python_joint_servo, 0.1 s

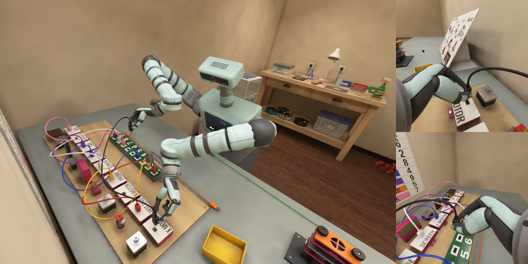R joints 149 56 -107 118 -148 130 -41, 575 -164 166, 71 0 -70, 0 -100 0, 4, tips 15 27 104, 14 50 105, 6 38 52. L joints 135 48 -117 90 -149 105 -35, 715 203 85, 73 4 -68, 2 -100 -4, 5, tips 13 -27 104, 13 -50 105, 6 -38 53. Torso joints 87. Base. Camera 904 458 565, -67 -54 -51, -67 73 12
right.servo_j([2.599, 0.986, -1.865, 2.051, -2.592, 2.275, -0.709])
right.gripper.move(0.004)
right.move_thumb(0.015, 0.027, 0.104)
right.move_index(0.014, 0.050, 0.105)
right.move_middle(0.006, 0.038, 0.052)
left.servo_j([2.354, 0.835, -2.033, 1.577, -2.595, 1.836, -0.617])
left.gripper.move(0.005)
left.move_thumb(0.013, -0.027, 0.104)
left.move_index(0.013, -0.050, 0.105)
left.move_middle(0.006, -0.038, 0.053)
torso.move(0.087)
base.move(0.000, 0.000, 0.000)

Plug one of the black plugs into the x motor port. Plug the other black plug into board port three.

right.gripper.move(0.000)
right.move_thumb(0.016, 0.042, 0.099)
right.move_index(0.016, 0.035, 0.099)
left.servo_j([2.336, 0.824, -2.035, 1.567, -2.599, 1.836, -0.602])
left.gripper.move(0.000)
left.move_thumb(0.015, -0.042, 0.099)
left.move_index(0.015, -0.035, 0.100)
